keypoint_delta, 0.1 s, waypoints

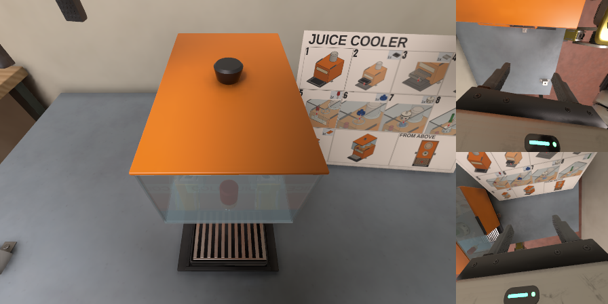R 341 98 253, 0 99 16, 100 0 -1, 80. L -168 72 201, 0 100 0, -17 0 -98, 85. Base. Head 0 51. Camera 445, 0 78 63, 100 0 0

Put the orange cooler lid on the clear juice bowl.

done
